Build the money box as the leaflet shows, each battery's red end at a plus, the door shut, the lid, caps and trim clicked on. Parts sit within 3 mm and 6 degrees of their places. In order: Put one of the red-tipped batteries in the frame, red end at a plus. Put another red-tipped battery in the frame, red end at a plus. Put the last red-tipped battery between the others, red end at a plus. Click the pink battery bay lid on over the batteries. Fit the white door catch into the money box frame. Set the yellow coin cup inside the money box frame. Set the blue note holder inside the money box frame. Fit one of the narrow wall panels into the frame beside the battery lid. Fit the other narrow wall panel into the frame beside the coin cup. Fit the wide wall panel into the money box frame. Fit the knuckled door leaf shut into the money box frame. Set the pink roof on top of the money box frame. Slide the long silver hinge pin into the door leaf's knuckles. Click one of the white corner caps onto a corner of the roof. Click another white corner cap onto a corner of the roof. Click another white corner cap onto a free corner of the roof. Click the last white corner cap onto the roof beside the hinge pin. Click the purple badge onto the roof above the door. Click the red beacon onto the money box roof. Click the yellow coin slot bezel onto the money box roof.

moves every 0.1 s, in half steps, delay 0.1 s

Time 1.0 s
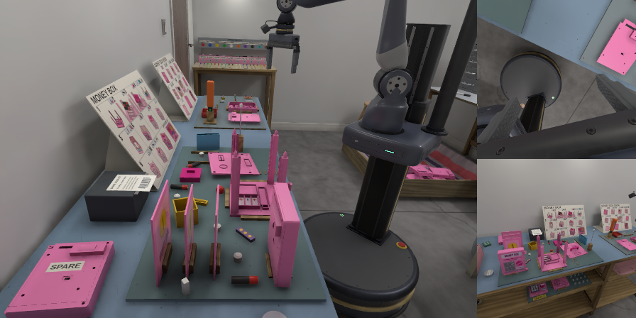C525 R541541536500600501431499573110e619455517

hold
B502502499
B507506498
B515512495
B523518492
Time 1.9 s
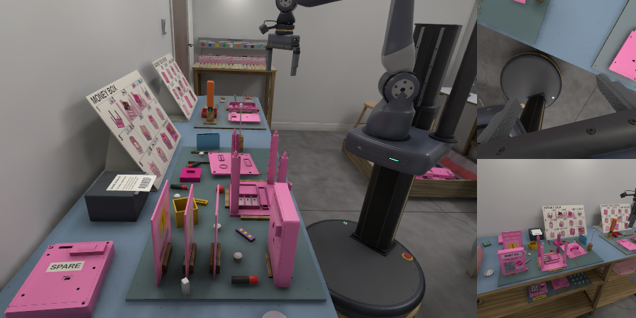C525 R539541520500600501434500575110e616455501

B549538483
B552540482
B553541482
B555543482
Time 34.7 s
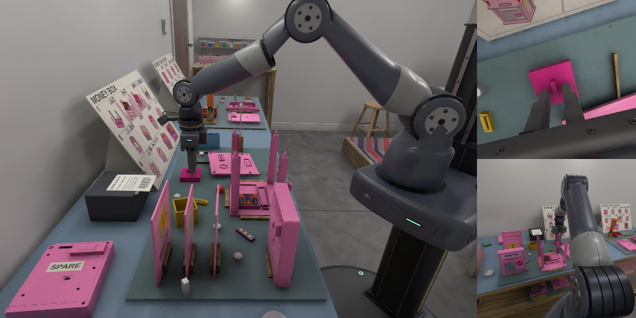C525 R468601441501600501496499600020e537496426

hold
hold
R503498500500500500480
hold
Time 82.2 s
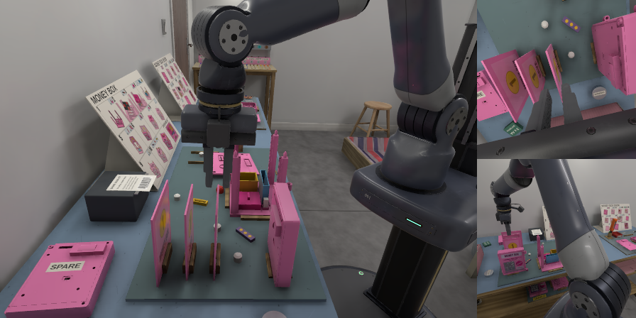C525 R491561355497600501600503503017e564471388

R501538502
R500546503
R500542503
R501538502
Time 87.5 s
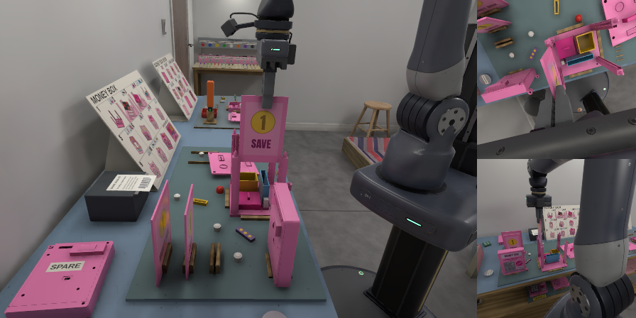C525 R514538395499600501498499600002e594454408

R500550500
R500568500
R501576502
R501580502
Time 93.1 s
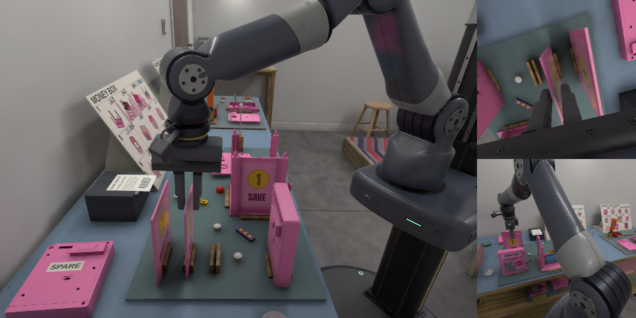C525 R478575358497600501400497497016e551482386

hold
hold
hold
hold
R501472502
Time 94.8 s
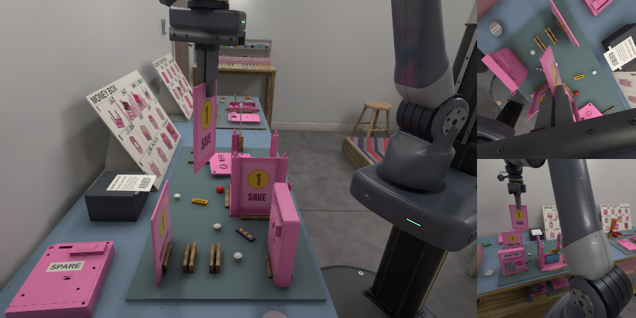C525 R487527375497600501406497535002e568466397

R547492598499558498500
R549492596500560497500
R549492596502560499500
R546492596500558500500
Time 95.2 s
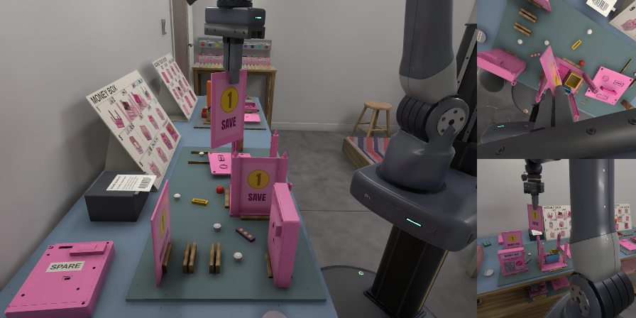C525 R497526397499600501431498572002e580459406

R547492595499558498500
R547492595499558498500
R547494595502558499500
R544510587502554499500
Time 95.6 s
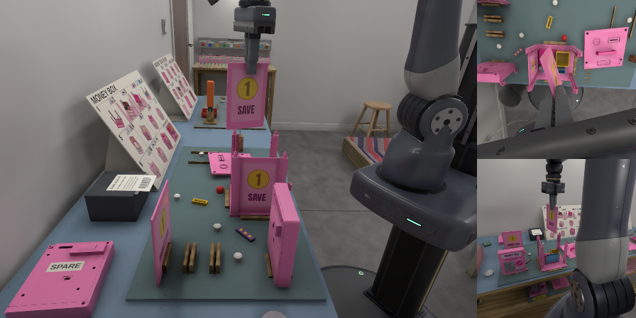C525 R507525418499600501469499595002e590455412

R537528575500546500500
R521540544500528500500
R509542518
R501528504500502500500
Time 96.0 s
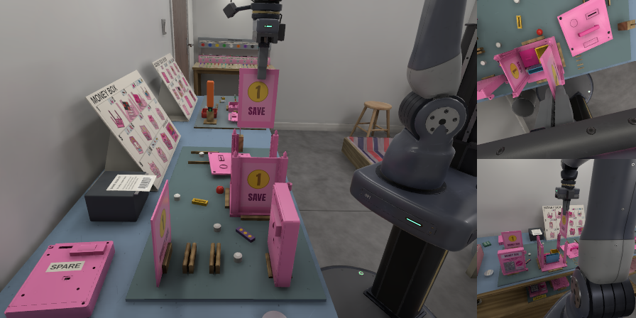C525 R514531431500600501497499600002e595454415

hold
hold
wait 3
R499500498
hold
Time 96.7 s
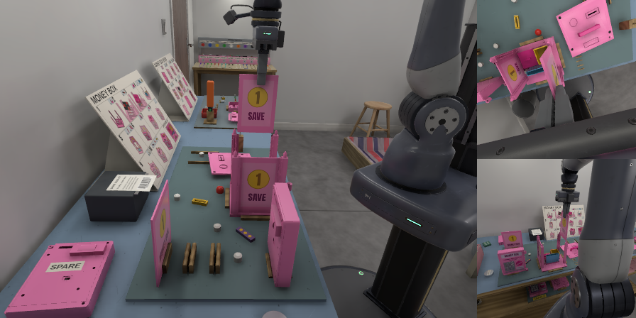C525 R514534431500600501498499600002e594454415

hold
hold
R502508499
R502518499
R500520500
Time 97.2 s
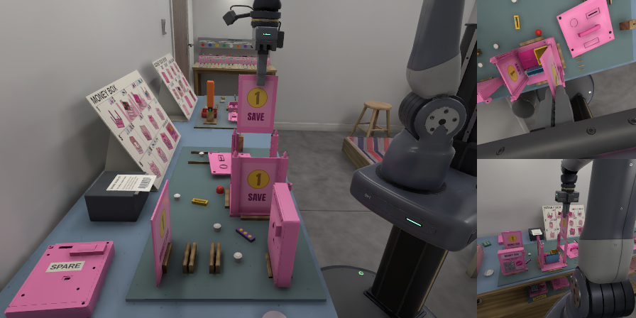C525 R514534431500600501497499600002e594454415

R500518500
R500512500
hold
hold
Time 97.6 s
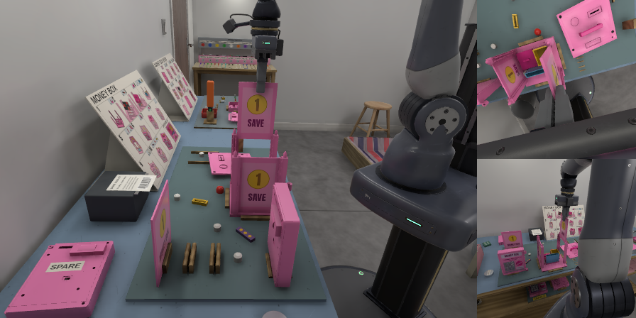C525 R514538431500600501497499600002e593455415

hold
R500522500
R500548500
R500568500
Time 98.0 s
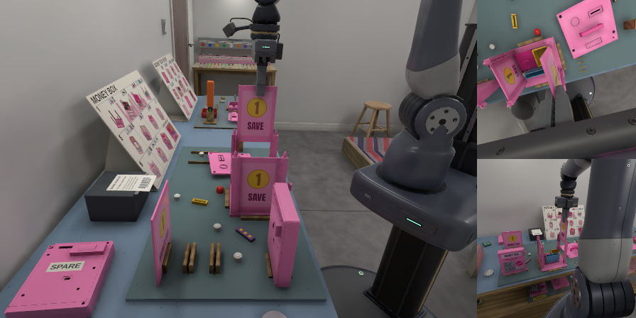C525 R514542431500600501497499600002e592455415

R500578500
R500582500
R503580500
R503576500
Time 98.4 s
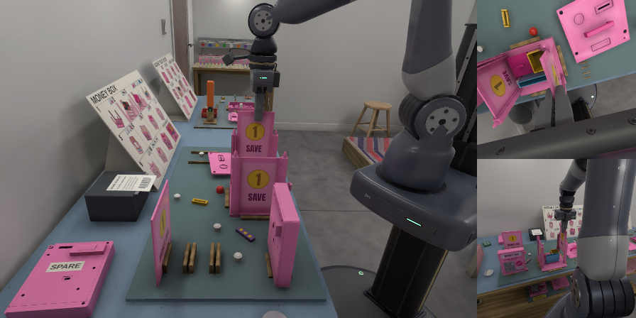C525 R514559431500600501497499600002e586457417

R500570500
R500552500
R502532499
R502512499
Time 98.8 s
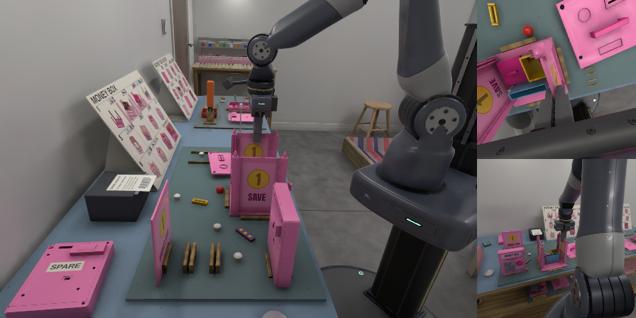C525 R514572431500600500497500600002e578460418

hold
R500502500
hold
R500502500500502500511
hold
R500502500500500500500
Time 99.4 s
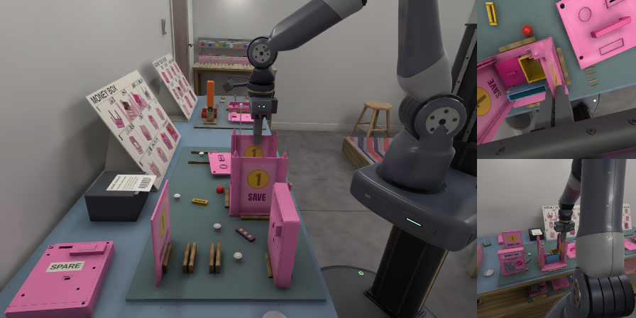C525 R514573431500600501497499600003e577460418

hold
hold
hold
R500468500500500500503
R498440497500498500504
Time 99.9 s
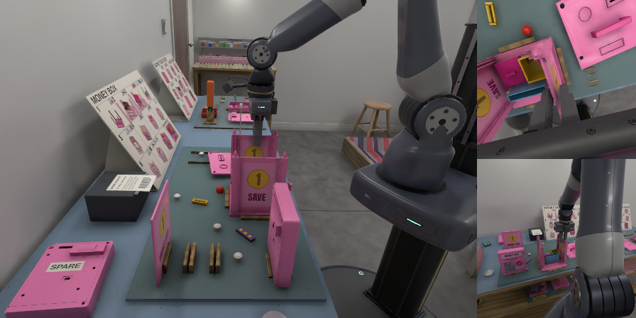C525 R514574431500600501497499600013e577460418

R486432475500484500500
R467440450500468500500
R451466426502454499500
R442492414502446499500
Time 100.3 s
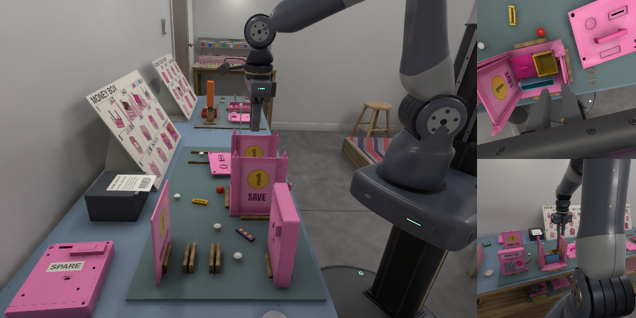C525 R510560425500600501485499599017e582458415

R438504409500442500500
R439504408500440500500
R441504409498440501500
R438504409498442501500
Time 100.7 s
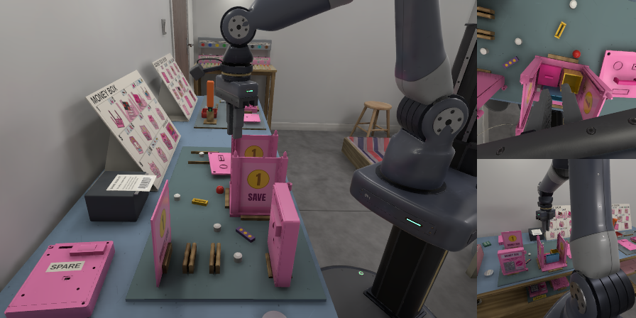C525 R496560405500600502445498584017e572462409

R438502409501442502500
R439502411501442502500
R438502409500440503500
R439504411498442501500
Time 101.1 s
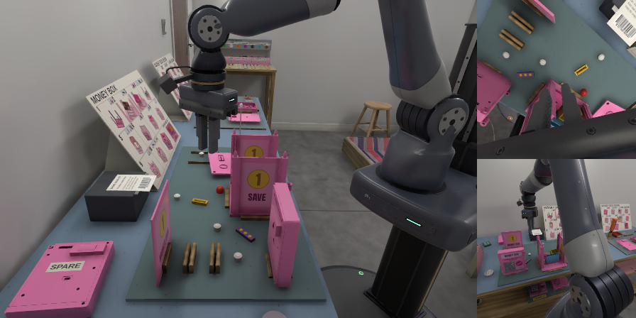C525 R483560385499600502414498551017e560470400

R442504411498444501500
R445502419498448501500
R457500437500458503500
R473500458500472503500
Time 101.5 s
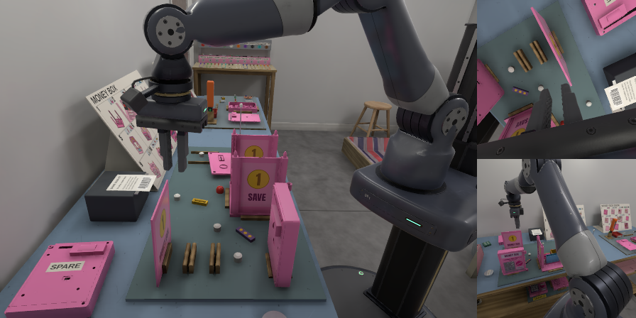C525 R469561365498600501401498510017e549483390

R487498480498486501500
R496500495
hold
hold
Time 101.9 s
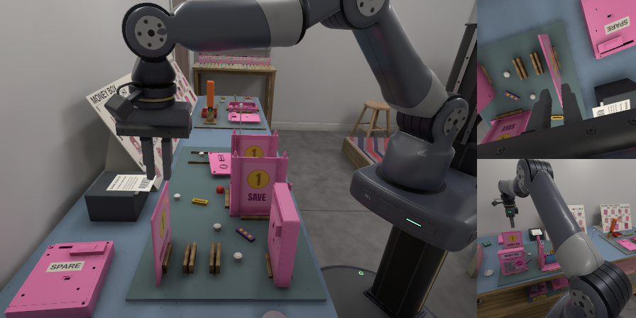C525 R465561360497600501400497497017e545488387

hold
hold
R502496503
hold
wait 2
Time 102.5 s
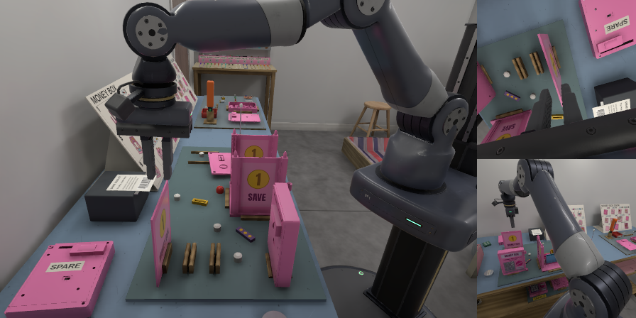C525 R465561360497600501400497498017e546487387

R503518500
R503538500
R503546500
R501542502
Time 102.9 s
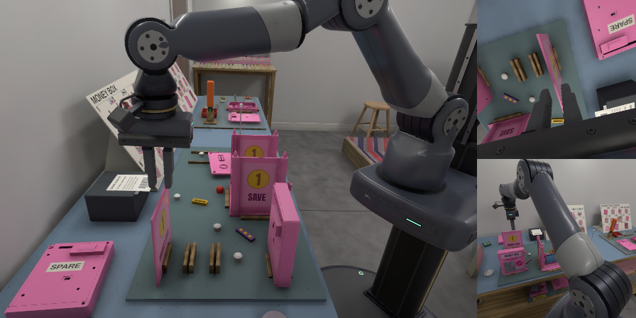C525 R466567360497600501400497498017e545488387

R501538502
R502534503
R501518502
hold
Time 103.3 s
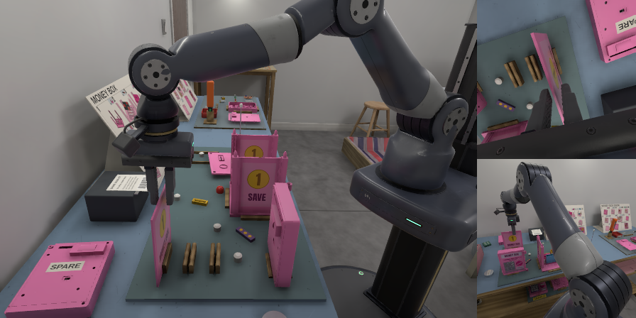C525 R466575360498600501400498498017e543491386

R503498500
R503498500500500500483
hold
hold
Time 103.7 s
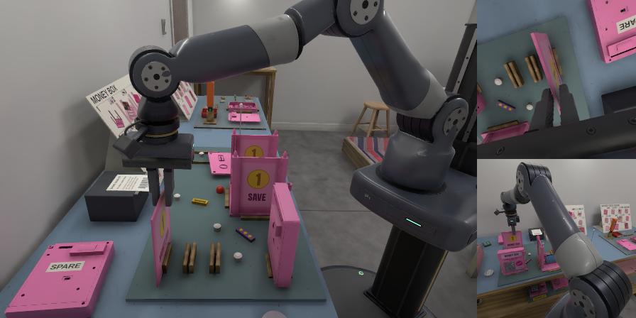C525 R466575360498600501400498498007e543491386

hold
R501498502
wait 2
R501472502
R502442503
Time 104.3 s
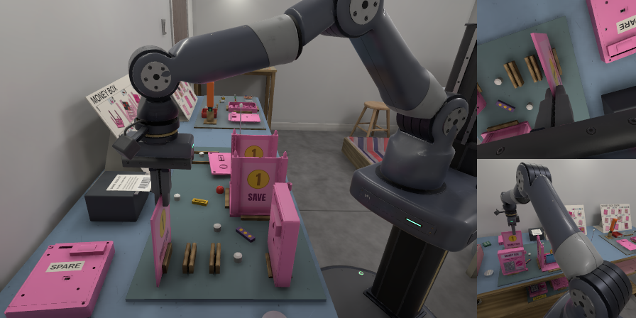C525 R466575360497600501400497498002e543491386

R509414511
R515406523
R523406540
R531414554
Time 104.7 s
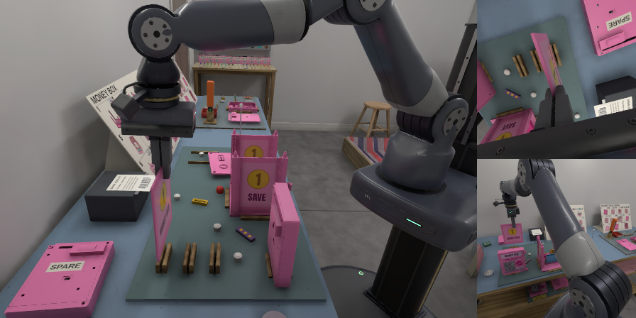C525 R467559362497600501400497498002e547485389

R538426566
R544434574
R548440579500500497500
R545444579
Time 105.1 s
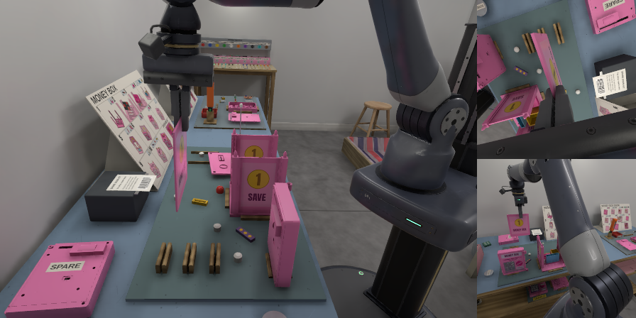C525 R475542376497600501400497498002e558473397

R546444580
R546442580
R547442578
R546444580502500499500
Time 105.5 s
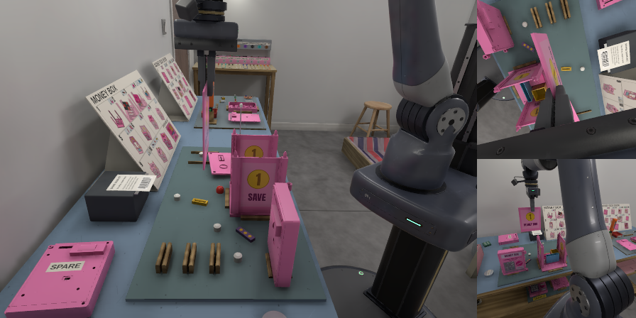C525 R485530393498600501400498498002e569464405

R548454582500500497500
R548470582
R537514565
R527552545
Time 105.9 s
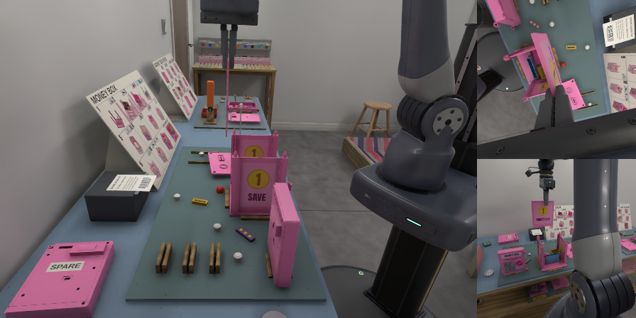C525 R495521411500600500400500498002e579459411

R514564522
R506550508
R501528502
R500508500
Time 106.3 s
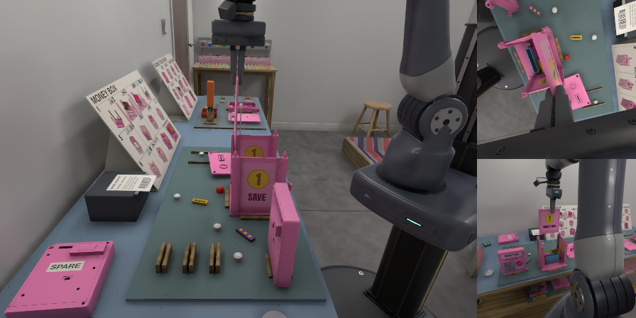C525 R499532417500600501400500498002e581458413

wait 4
R502498499
hold
hold
R500500500
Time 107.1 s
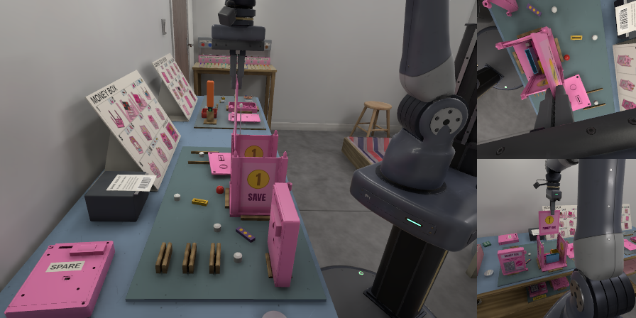C525 R498534417500600501400500498002e581458413

hold
R500500500
R500508500
R500516500
R501520502
R503518500
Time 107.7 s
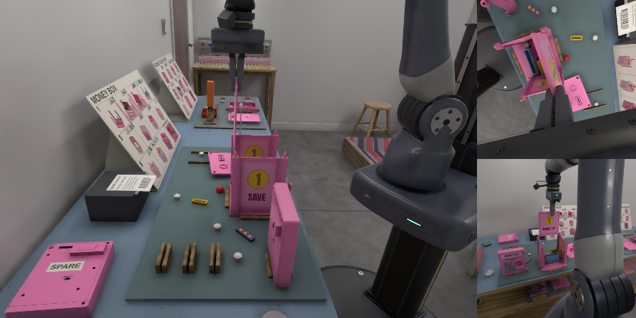C525 R498536417500600501400500498002e581458413

R502512499
hold
hold
R501498502
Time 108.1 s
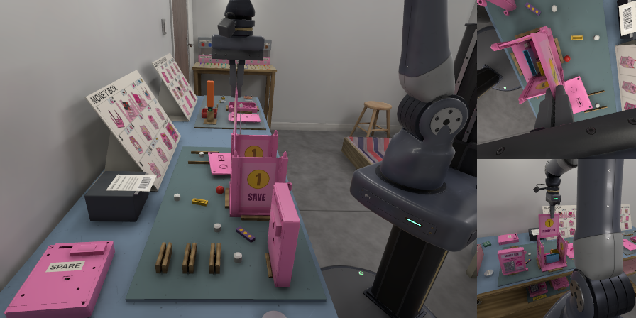C525 R498538417500600501400500498002e580459413

hold
hold
hold
R501498502
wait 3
R500524500
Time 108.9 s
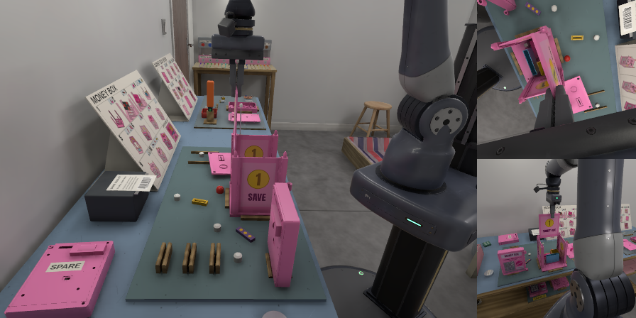C525 R498538417500600501400500498002e580458413

R500550500
R501568502
R503576500
R503580500
